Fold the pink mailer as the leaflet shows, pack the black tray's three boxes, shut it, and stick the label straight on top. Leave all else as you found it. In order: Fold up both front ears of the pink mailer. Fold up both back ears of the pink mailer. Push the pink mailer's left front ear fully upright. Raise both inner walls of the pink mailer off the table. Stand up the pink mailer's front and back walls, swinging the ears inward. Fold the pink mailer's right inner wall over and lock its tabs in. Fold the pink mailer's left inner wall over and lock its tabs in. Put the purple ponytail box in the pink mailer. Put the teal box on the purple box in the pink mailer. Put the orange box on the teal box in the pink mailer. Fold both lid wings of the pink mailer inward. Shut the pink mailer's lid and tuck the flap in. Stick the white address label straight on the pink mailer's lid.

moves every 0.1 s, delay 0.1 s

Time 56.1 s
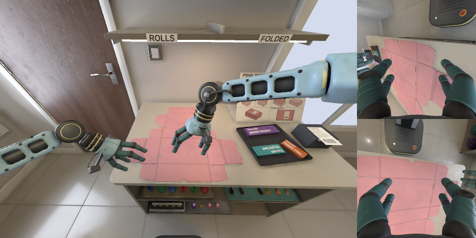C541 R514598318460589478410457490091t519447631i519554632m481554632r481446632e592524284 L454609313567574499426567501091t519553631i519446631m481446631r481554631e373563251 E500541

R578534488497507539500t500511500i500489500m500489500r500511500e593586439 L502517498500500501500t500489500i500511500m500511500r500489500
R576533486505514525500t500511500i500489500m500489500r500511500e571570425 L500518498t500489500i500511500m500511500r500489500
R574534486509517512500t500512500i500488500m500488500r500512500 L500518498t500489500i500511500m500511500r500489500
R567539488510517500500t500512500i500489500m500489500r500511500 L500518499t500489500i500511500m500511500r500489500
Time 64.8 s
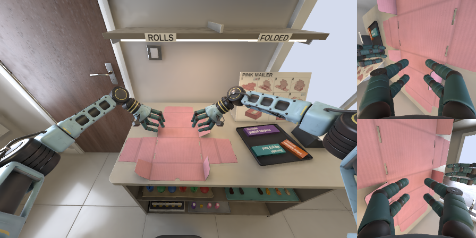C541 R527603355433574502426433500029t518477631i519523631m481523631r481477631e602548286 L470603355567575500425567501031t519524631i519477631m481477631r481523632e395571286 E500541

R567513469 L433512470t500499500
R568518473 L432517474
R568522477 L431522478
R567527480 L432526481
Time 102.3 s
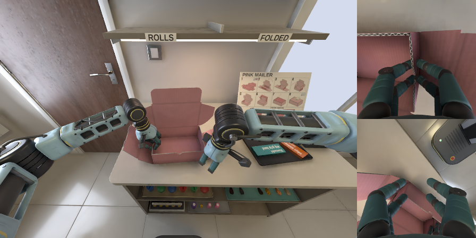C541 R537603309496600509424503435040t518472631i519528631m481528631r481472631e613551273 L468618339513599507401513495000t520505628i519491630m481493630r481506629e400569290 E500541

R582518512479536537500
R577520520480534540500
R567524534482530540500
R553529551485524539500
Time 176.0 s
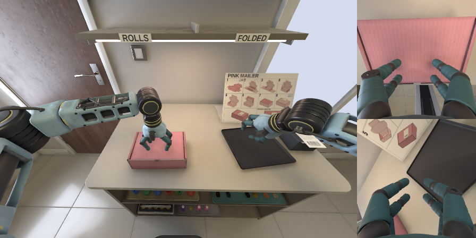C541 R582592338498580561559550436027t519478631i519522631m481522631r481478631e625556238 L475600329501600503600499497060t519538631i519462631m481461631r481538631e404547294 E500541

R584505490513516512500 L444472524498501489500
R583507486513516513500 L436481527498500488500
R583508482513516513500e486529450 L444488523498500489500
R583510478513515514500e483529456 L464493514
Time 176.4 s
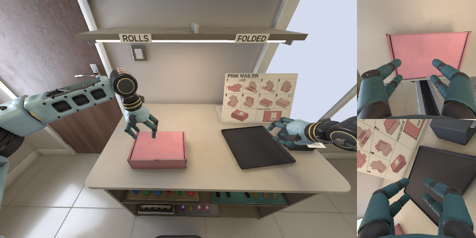C541 R609594335499570572539566436027t519478631i519522631m481522631r481478631e623567219 L459591337513599500599487497060t519538631i519462631m481462631r481538631e393548286 E500541

R582512474513515515500e482527463
R580514471513514515500e482526471
R578515469512514515500e484524478
R574514469512513515500e486524487
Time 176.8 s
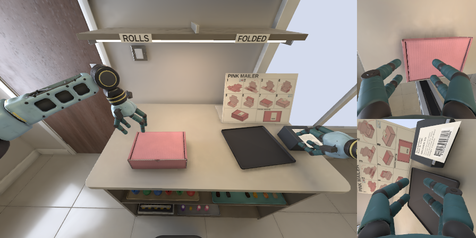C541 R636597328500559581517580442027t519478631i519522631m481522631r481478631e617576208 L452590340518598499598482497060t519538631i519462631m481462631r481538631e392548285 E500541

R560512473510511513500e490519494
R540508482e494513499
R520504490503504504500
hold
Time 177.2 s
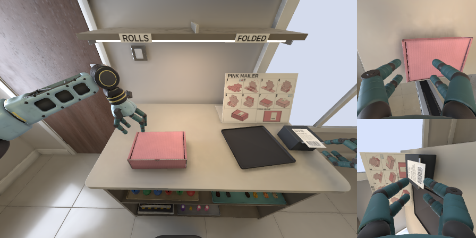C541 R654601320502550586500586450027t519478631i519522631m481522631r481478631e614581207 L452590340517598499598483497060t519538631i519462631m481462631r481538631e392548285 E500541

hold
hold
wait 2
L498500499
R497498499 L498500500
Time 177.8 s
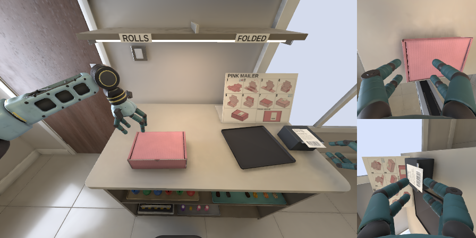C541 R656601319503550586498586450027t519478631i519522631m481522631r481478631e614581207 L452590340517599499598483497060t519538631i519462631m481462631r481538631e392548285 E500541

hold
hold
hold
hold
R497509506 Lt500491499i500510500m500510500r500490500
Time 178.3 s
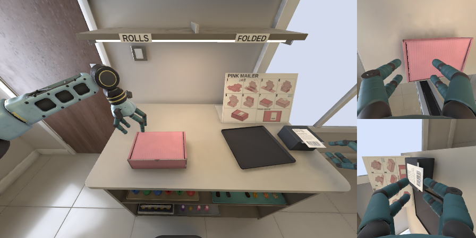C541 R655601319503550586499586450027t519478631i519522631m481522631r481478631e614581207 L452590340517598499598483497060t519538631i519462631m481462631r481538631e392548285 E500541

R495519514 Lt500488499i500512500m500512500r500488500
R495525522 Lt500488500i500512500m500512500r500488500
R497525526 Lt500489500i500512500m500512500r500488500
R499519525 L499500499t500492500
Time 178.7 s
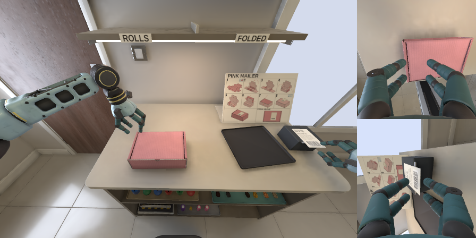C541 R654608326502550586498587450027t519478631i519522631m481522631r481478631e616580211 L452590340517599499598483497034t519525631i519475631m481475631r481525631e392548285 E500541

R499512521e507499519 Lt500493498i500512497m500512497r500488497
R499505513 Lt500497500i500504500m500503500r500496500
Lt500493498i500511497m500510497r500489497
Lt500484494i500524489m500524489r500476489
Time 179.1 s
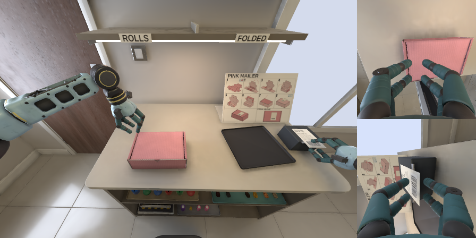C541 R654611331502550586498586450027t519478631i519522631m481522631r481478631e618580215 L452590340517599499598483497017t519517630i519484630m481484630r481516630e391548285 E500541

Lt500498500i500503500m500503500r500497500
Lt500493498i500511496m500511496r500489496
Lt500508504i500487506m500490505r500511505
Rt500505500i500495500m500495500r500504500 Lt500506503
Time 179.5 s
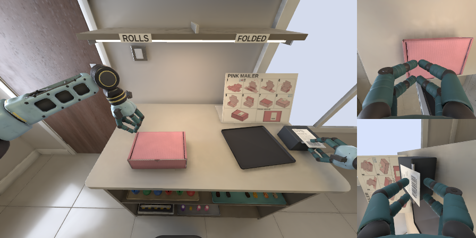C541 R654611331502550586498586450027t519478631i519522631m481522631r481478631e618580215 L452590340517599499598483497000t519510628i519495627m481493628r481507628e392548285 E500541

Li500488504
Rt500505500m500495500r500504500
Rt500505500i500495500m500495500r500504500
Rt500505500i500495500m500495500r500504500 Lr500501500
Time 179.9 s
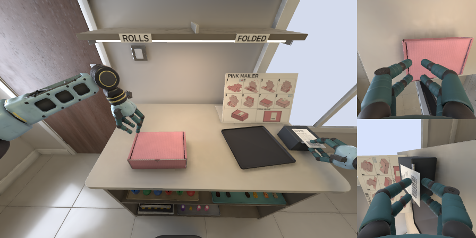C541 R654611331502550586499586450016t519485631i519516631m481516631r481482631e618580215 L452590340517599499598483497017t519516631i519483631m481484631r481517631e392548285 E500541

Rt500505500i500495500m500495500r500504500 Lm500499500
Rt500505500i500495500m500495500r500504500
Rt500505500i500495500m500495500r500504500
Rt500505500i500495500m500495500r500504500
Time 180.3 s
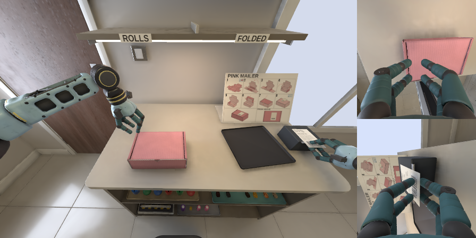C541 R654611331502550586499586450003t519491631i519511631m481510631r481487631e618580215 L452590340517599499598483497018t519517631i519483631m481483631r481517631e392548285 E500541

Rt500505500i500495500m500495500r500504500
Rt499500500i500497500m500495500r500504500
Ri500500499m500499500r500504501
Rt500504498i500496498m500497498r500502499
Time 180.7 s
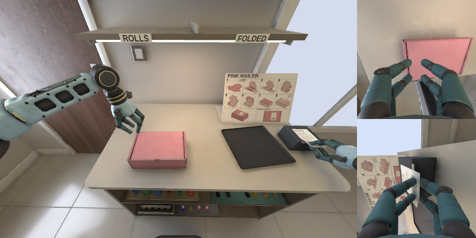C541 R654611331503550586499587450001t518492632i519509632m481507632r481490631e618580215 L452590340517598499598483497018t519517631i519483631m481483631r481517631e392548285 E500541

Rt500509497i500491496m500491496r500507497
Rt500512495i500485493m500485492r500512493
Rt500512494i500483492m500483491r500514492
R499498499m500484492r500513493
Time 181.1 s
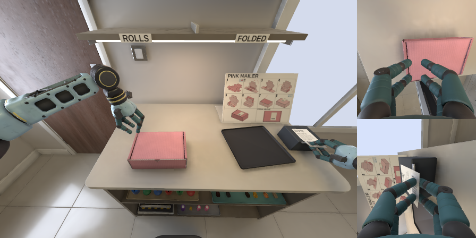C541 R654611331503550587499587450000t518494631i519507631m481506631r481492630e618580215 L452590340517598499598483497018t519517631i519483631m481483631r481517631e392548285 E500541

R499494499t500511495i500485493m500485492
R499488499r500512494
R499480500
R499465503
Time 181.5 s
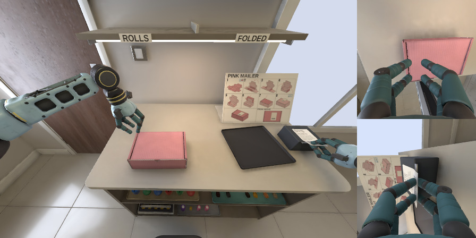C541 R654608331503550586499586450000t519494631i519506630m481505630r481493630e618579215 L452590340517599499598483497018t519517631i519483631m481483631r481517631e391548285 E500541

R499445509e509483510
R491435519500499500500e511479516
R477439530499499500500e513475524
R459453537497499500500e512474526
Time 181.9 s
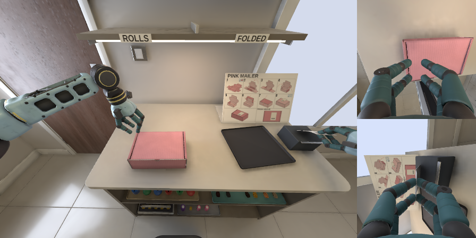C541 R652591337502551586499586449000t518494631i519506630m481504630r481493630e621573219 L452590340517599499598483497018t519517631i519483631m481483631r481517631e391548285 E500541

R443468540496499500500e511473528
R432480539495499500500e509473530
R426488538495498500500e508470534
R424492536495498500500t500512495m500487494e505469537
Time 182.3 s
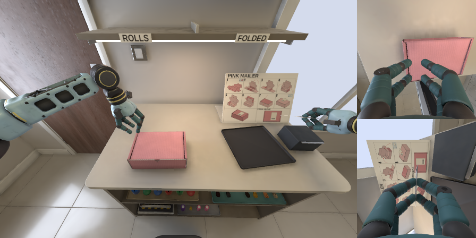C541 R633582350501555583499583445000t518494631i519506630m481504630r481493630e625564229 L452590340517599499598483497018t519517631i519483631m481483631r481517631e392548285 E500541

R422495533495498500500
R420495528495499500500
R418496522496499500500
R416497516497499500500
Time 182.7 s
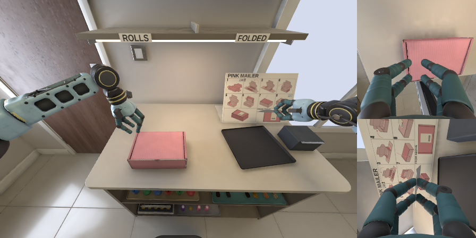C541 R607581360500560580501580440000t518495631i519506631m481504630r481492630e625554242 L452590340517599499598483497018t519517631i519483631m481483631r481517631e392548285 E500541

R415498510498499501500e490472542
R415500505498499501500e487471542
R416500499e483470542
R416501494
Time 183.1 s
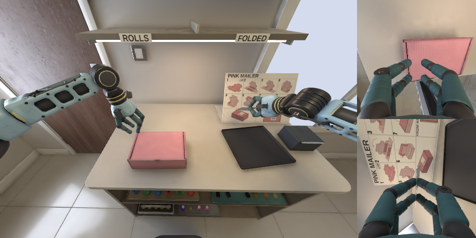C541 R580581363499562578501578438000t518495631i519506631m481504630r481492630e622545255 L452590340517599499598483497018t519517631i519483631m481483631r481517631e392548285 E500541

R416501489
R416502486501499500500
R417502483e466477546
R418503480e460477546
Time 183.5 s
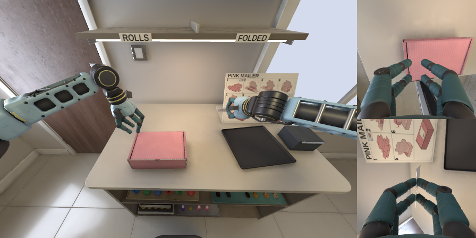C541 R553581360500562579501579438000t518495631i519506631m481504630r481492630e613537270 L452590340517599499598483497018t519517631i519483631m481483631r481517631e392548285 E500541

R418503477501500501500e453478546
R419504474e448482545
R420504471502500501500e443484542
R422504467e438487538
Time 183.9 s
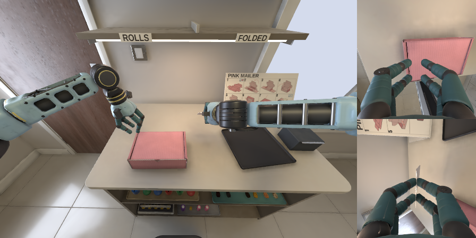C541 R526583352500561579501579439000t518495631i519506631m481504630r481492630e597530285 L452590340517598499598483497018t519517631i519483631m481483631r481517631e392548284 E500541

R423505464502499500500e433491534
R424506461502499500500e429496530
R425506460502499500500e425498524
R430510460502499501500e425501517
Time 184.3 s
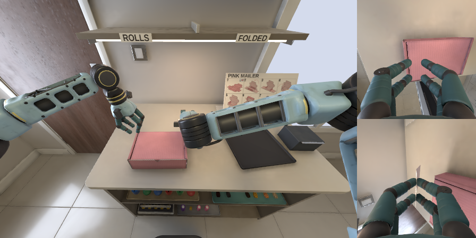C541 R501585341500559581501581441000t518495631i519506631m481504630r481492630e574528295 L452590340517598499598483497018t519517631i519483631m481483631r481517631e392548284 E500541

R436515460502499501500e428508512
R450517467e442510507
R468512477e461509503
R484507488
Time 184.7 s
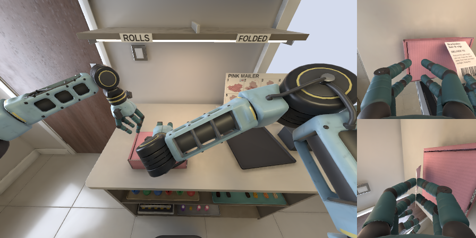C541 R484589330499558582501582442000t518495631i519506631m481504630r481492630e554530298 L452590340517598499598483497018t519517631i519483631m481483631r481517631e392548284 E500541

hold
hold
hold
hold
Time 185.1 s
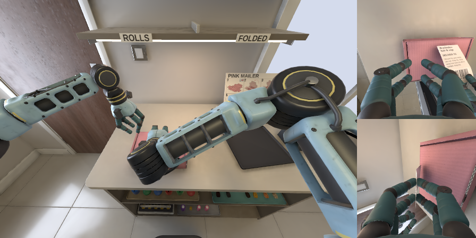C541 R482590329499558582501582442000t518495631i519506631m481504630r481492630e552530298 L452590340517598499598483497018t519517631i519483631m481483631r481517631e392548284 E500541

hold
hold
R503499499
Rt501512494i499486493m499488494r499513494
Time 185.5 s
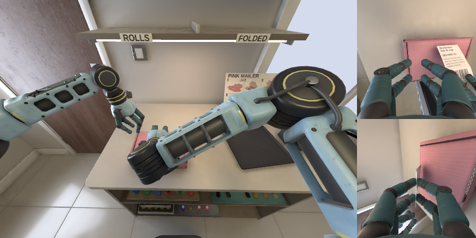C541 R482590329498558582501582442000t518495631i519506631m481504630r481492630e552530298 L452590340517598499598483497018t519517631i519483631m481483631r481517631e392548284 E500541

R503500499
hold
hold
hold
R501508496
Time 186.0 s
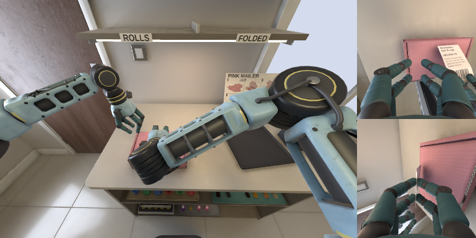C541 R482590329498558582501582442000t519495631i519506631m481504630r481492630e553530298 L452590340517598499598483497018t519517631i519483631m481483631r481517631e392548284 E500541

R501518493501500500500 L504500499500500501500
R501526489 L522504501501499505500
R501528487 L543508503502497509500e532492525
R502525488 L559513505502497512500
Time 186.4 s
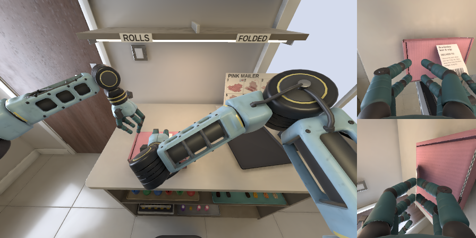C541 R482596327499557582501582443000t519495631i519506631m481504630r481492630e550534299 L456591340515599500599485497018t519517631i519483631m481483631r481517631e396547288 E500541

R502521490 L564518505502496512500
R502517493 L556530504502497510500
R501513496 L544540502502498507500
R500508498 L526539500
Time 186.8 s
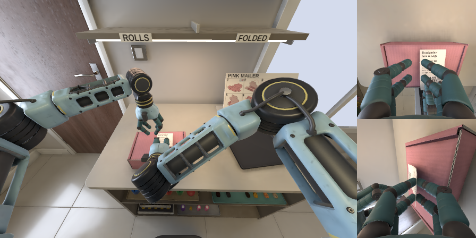C541 R482603324498557582501582443000t519495631i519506631m481504630r481492630e547537300 L474598342502600501600498501018t519517631i519483631m481483631r481517631e412547298 E500541

L513530499
L505520499
L502513498
hold
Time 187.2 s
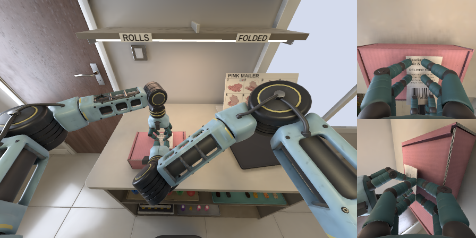C541 R482605324499557582501582443000t519495631i519506631m481504630r481492630e547538300 L479607342500600502600500501018t519517631i519483631m481483631r481516631e415550299 E500541

hold
hold
R501497499498500500500t500506497i500493497m500494497r500507497 Lr500502501
R501496500496500500500t500501500i500501500m500499500r500499500 Lt499501500
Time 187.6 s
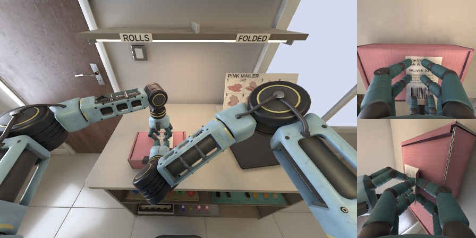C541 R482605325499557582501582443000t519495631i519506631m481504630r481492630e547538300 L479607343500600502600500501017t519516631i519483631m481482631r481516630e415550299 E500541

R501495501493501500500t500498500i500502500m500502500r500498500 Lm500501501
R501494502490501500500t500496500i500504500m500504500r500496500
R501495502487500500500t500488500i500509499m500510499r500489500
R501495503484500500500t500481500i500519499m500521499r500481501 Lt500501501r500502502
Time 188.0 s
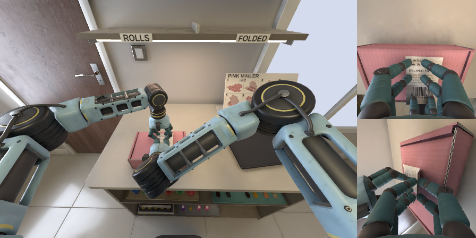C541 R482604325499564577501577436003t519492631i519511632m481509631r481489631e551537301 L479607343500600503600500501017t518517631i519483631m481483631r481516631e415551300 E500541

R501496503481500500500i500520498m500522499r500485501
R501497503480500500500i500517498r500493500
R501498501479500500500i500511498m500504500 Lt500502501r500503501
R501498500480500500500i500508498m500498501
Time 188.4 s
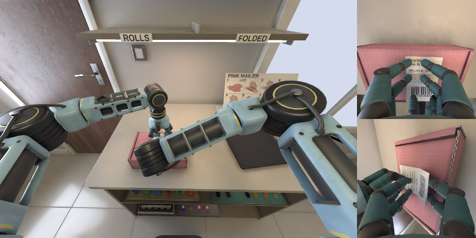C541 R482604327499578563501563422038t519474631i519529631m481530630r481474631e556539301 L479607342500600503600500501017t518516631i519483631m481483631r481516631e415550299 E500541

R501498499483500500500i500506499m500496501 Li500500501r500504501
R500498498487500500500i500505499r500499500e503500500
R500498497491500500500i500504500m500498500 Lr500504501
R500498497494500500500i500500501 L500507500
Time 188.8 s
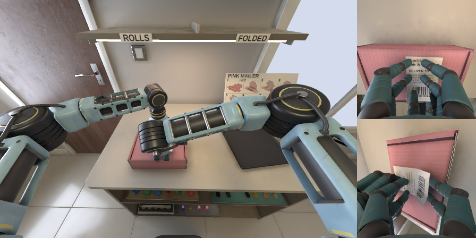C541 R482604327499588548501548412042t519474631i519532630m481527631r481474631e557539302 L479607343500600503600500501017t518517631i519483631m481483631r481516631e415551299 E500541

R501499499i500494501 Lr500504501
R501500499i500493501
R501500497 Lt501502500i500499500
R501500495 Lr500504501
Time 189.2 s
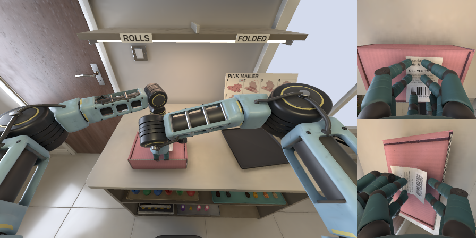C541 R482603326499590544501544410038t519474631i519528631m481526631r481474631e558539302 L479607343500600503600500501017t518517631i519484631m481484631r481516631e415551300 E500541

R501499493
R501498492 Lt500502501i500498501
R501498494 Lm500499501r500504501
hold
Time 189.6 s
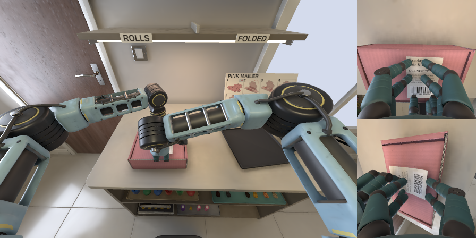C541 R482603324499590545501545410036t519474631i519526631m481526631r481474631e558539302 L479607343500600503600500501018t519517631i519484631m481484631r481517631e415551300 E500541

hold
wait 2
Li500497501m500499501
R500500500
Lm500498501
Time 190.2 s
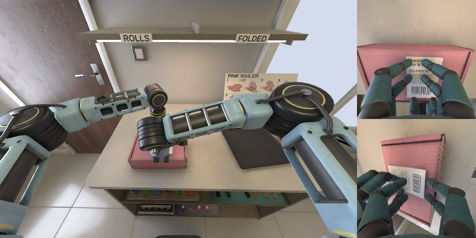C541 R482603323499590544501544410036t519474631i519526631m481526631r481474631e558539302 L479607343500600503600500501018t519517631i519484631m481483631r481517631e415551300 E500541

R500501501 Lr500504502
hold
hold
R500500500 Li500497501
Lr500504501
